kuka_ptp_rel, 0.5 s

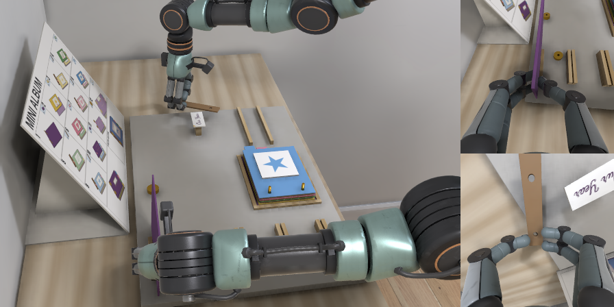R joints 46 34 29 23 -81 -93, 548 -579 842, 0 0 -100, 45 89 0, 16, tips 0 -19 130, 12 14 131, -12 14 131. L joints 43 -10 43 38 -75 -1, 646 -25 889, 12 -70 -70, -99 -4 -12, 0, tips 0 7 144, 12 -7 146, -12 -7 146. Torso joints 769. Base. Camera 669 601 1554, -17 -79 -59, -98 19 3

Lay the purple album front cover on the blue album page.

R: PTP_REL {A1 0.41, A2 -0.18, A3 -1.50, A4 -0.22, A5 1.10, A6 -0.41}
R: GRIP(1.2)
L: PTP_REL {A1 0.14, A2 0.12, A3 -1.10, A4 0.27, A5 0.72, A6 -0.68}
SET_torso({t1 36.5})
